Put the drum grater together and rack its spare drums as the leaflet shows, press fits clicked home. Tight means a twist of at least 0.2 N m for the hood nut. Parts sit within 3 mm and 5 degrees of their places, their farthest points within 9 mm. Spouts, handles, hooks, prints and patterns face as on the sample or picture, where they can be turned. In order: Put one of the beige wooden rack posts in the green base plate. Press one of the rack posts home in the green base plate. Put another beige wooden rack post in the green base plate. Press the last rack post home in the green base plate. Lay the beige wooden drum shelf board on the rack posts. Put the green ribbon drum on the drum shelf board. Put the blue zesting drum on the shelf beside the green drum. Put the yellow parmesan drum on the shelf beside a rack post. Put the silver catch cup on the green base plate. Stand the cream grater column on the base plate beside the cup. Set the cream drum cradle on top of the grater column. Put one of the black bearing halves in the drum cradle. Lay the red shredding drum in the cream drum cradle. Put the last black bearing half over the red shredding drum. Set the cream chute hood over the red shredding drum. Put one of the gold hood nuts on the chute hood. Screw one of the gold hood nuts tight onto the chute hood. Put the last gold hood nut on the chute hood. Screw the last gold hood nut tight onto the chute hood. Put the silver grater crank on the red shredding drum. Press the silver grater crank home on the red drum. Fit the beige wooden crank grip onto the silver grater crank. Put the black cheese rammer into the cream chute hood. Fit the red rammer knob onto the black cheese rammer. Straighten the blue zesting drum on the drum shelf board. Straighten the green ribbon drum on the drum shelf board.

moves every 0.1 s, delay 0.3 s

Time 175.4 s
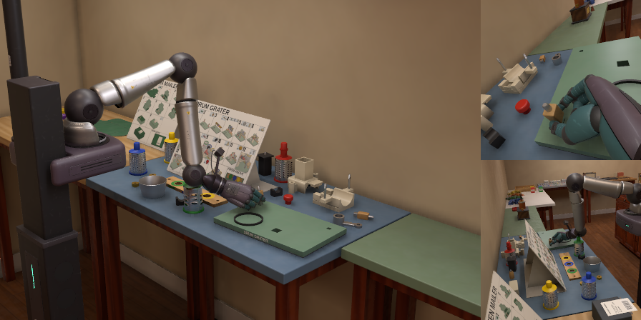C519 R516715755561557555570494429008t516531624i516562625m507544565r490542558l479541552e453609776

R500498499i501490497m500501498
hold
hold
R500498498502500500500t500506498i501494498
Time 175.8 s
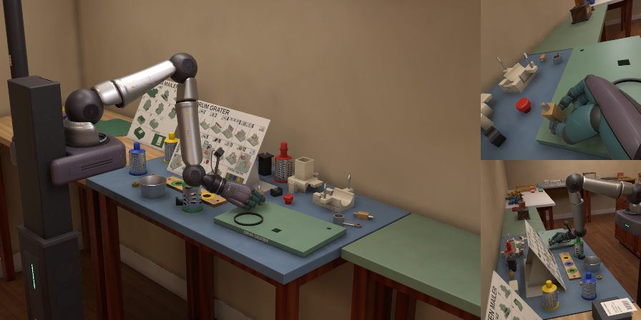C519 R515715756561557555570495429007t516531624i516562626m507544564r490543557l478542552e453609776

R500497498504500501500m500499501
R501498497510500503500m500499502r500500501l501499501
R501499496515500504500
R501500496516499505500
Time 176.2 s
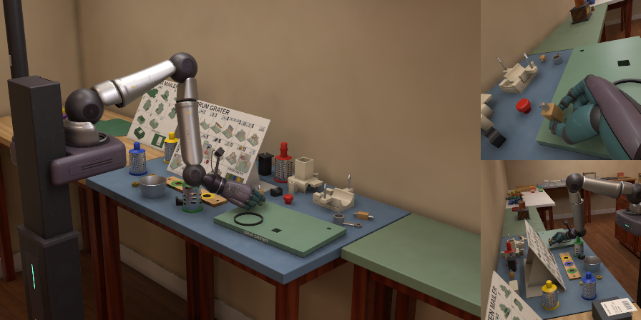C519 R515715755561557556570495429008t516531624i515562625m507545563r490543556l478542551e453608775

R500501496515499504500
R500500497510499503500
Rt500507498i501492498
Rt500508498i502491498
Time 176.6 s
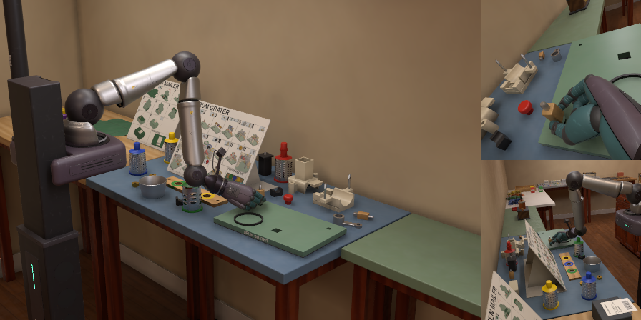C519 R516714755558550564570509429007t516531624i515562625m507544564r490543558l479541552e457606767

Rt500510497i502489497m500501499r500500499l500501500
Rt500511497i502488497
Rt500512497i501487496l500501499
Rt501514496i502485495m500500499r500501499
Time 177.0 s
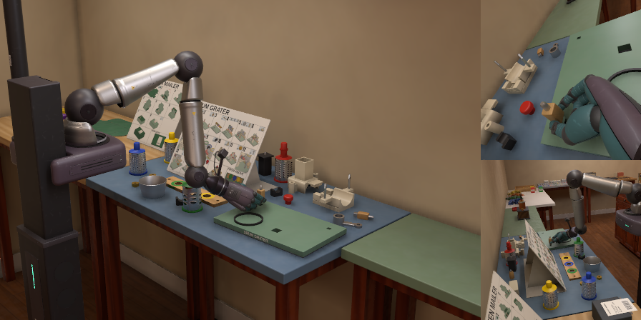C519 R516714754557547567570515430007t516531624i516562626m507544564r490543557l479541552e458605765

R499501500500501500500
R499502500500502501500
R498504501
R498507501
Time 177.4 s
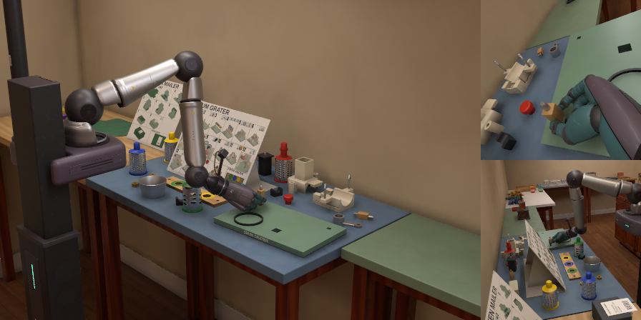C519 R516714754557547567570515430007t515532624i515562626m507545563r490543556l479542551e458605765

R498509501
R498499500
hold
hold
